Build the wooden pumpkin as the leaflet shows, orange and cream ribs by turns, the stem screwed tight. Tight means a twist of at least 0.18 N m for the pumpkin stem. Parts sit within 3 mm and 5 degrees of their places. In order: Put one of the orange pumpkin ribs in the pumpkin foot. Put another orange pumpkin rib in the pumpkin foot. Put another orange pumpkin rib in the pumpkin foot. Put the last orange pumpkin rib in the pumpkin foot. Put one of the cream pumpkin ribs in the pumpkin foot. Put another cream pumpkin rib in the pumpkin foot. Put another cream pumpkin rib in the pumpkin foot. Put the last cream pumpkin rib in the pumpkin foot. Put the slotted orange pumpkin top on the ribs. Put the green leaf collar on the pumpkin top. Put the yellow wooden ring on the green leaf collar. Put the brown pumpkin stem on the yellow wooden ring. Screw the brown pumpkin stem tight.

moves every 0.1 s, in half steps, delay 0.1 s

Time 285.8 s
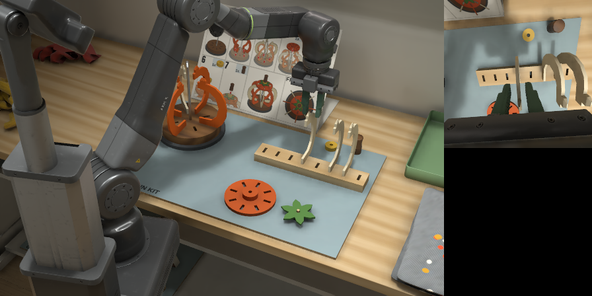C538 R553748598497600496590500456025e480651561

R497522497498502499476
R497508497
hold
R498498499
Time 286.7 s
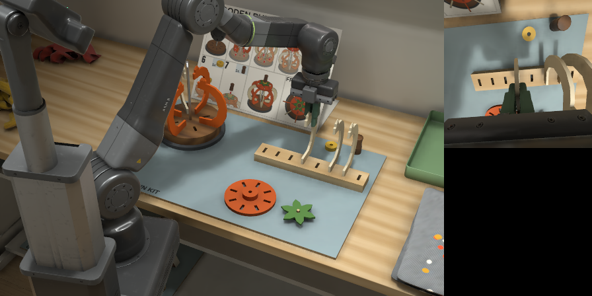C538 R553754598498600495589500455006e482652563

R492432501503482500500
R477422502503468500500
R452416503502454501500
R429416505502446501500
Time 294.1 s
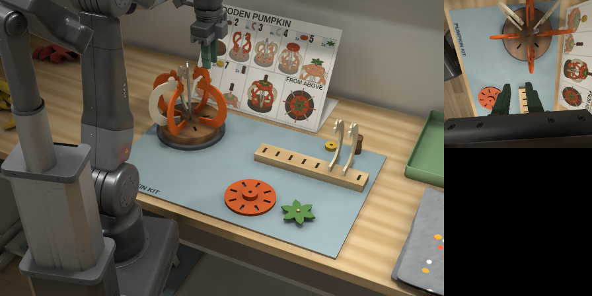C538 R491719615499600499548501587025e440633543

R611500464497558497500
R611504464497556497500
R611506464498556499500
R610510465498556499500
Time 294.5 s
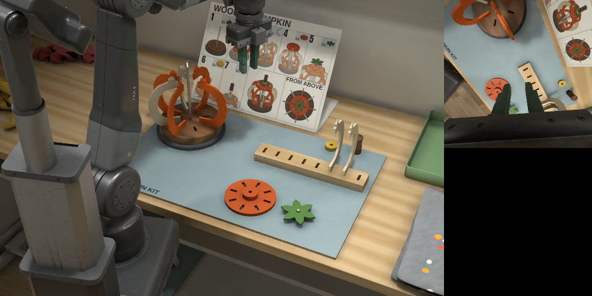C538 R516719608498600498581503559025e450635547

R608512464497556497500
R607516463497556497500
R607520463497558497500
R605522464498558496500
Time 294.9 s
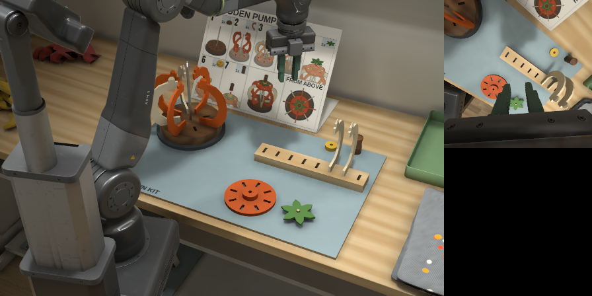C538 R540722600498600497598503519025e464640553

R604528466498556496500
R598538466497556497500
R587554470497554497500
R566562476498546496500
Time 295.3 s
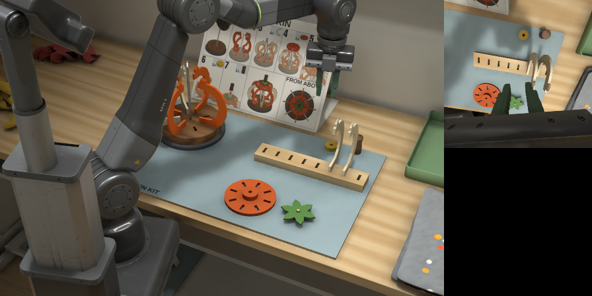C538 R563730592497600496597501475025e480649557

R537556485500532497500
R515540495500518497500
R503520497
hold
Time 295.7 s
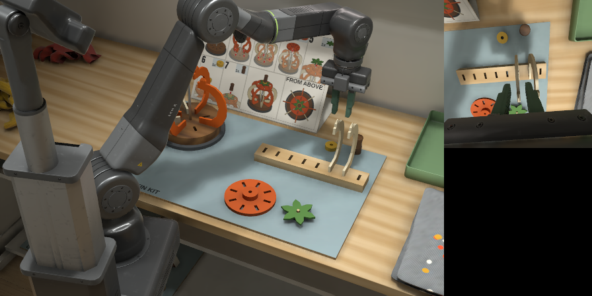C538 R571741590498600495589500455025e490655559

R496498499500500500500
hold
R498498499
R498502499
R497514497
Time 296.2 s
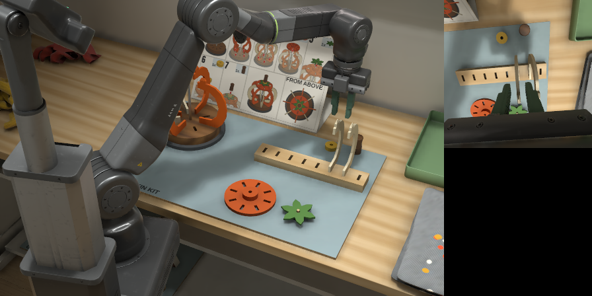C538 R571742590498600495589500455025e490655559

R496530499
R495544496
R495548496
R497538497502498501500
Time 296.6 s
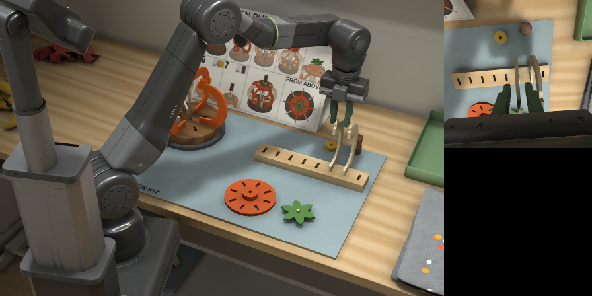C538 R570749590498600495589500455025e491657560

R496522499502498501476
R497508497500500500500
hold
hold
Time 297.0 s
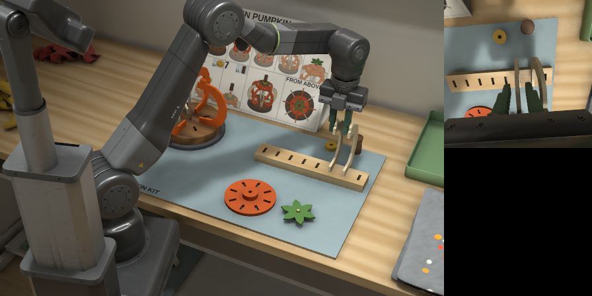C538 R570754589497600495590500456025e493658561

hold
hold
R497490500
R497472500
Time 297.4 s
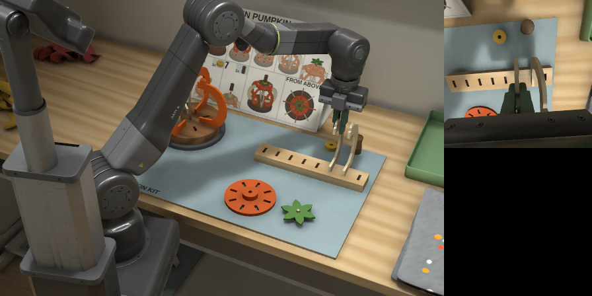C538 R570754590497600495590500456006e493658561

R495448503500502500500
R485424511501508498500
R465414525501516498500
R437420546501524498500
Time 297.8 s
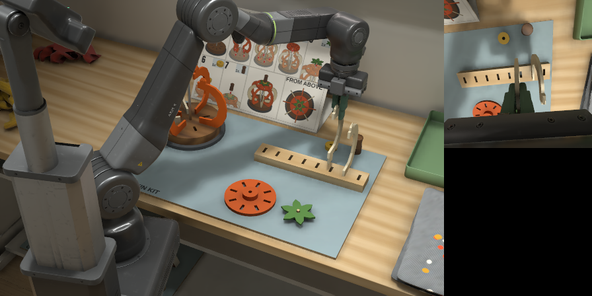C538 R568741592498600496588500452006e489655560

R414434563501530498500
R404450570501534498500
R400466572501534498500
R399476577501534498500
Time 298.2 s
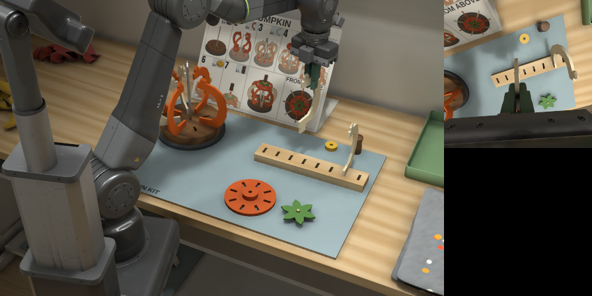C538 R550728606499600497574499433006e476648560

R396482577501534498500
R396490574503532500500
R396494574503532500500
R393502571503530500500
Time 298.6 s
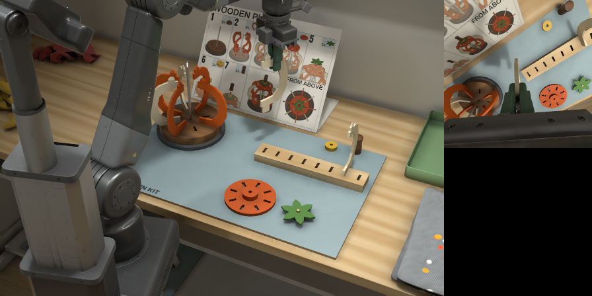C538 R527726623499600498555499416006e463644562

R390510569501528498500
R388520562501526498500
R390536550503520500500
R403556532503514500500
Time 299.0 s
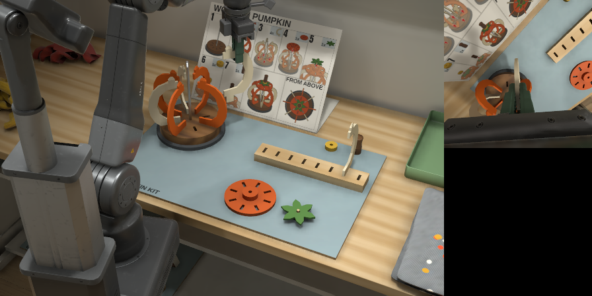C538 R503729637500600499537499407006e453642566

R426566518503508500500
R457558507502504501500
R483538501
R496516499
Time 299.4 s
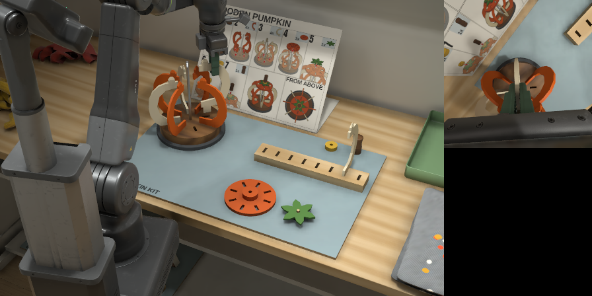C538 R490742641500600500531500405006e448643569

hold
hold
R500498497
R500500497
R498504499
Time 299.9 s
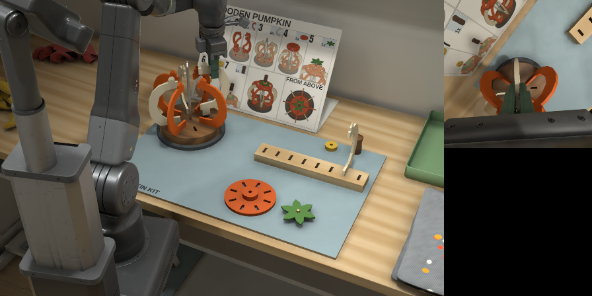C538 R490743641500600500531500405006e448643570

R498508499
R498508499
R500508497
R500508497
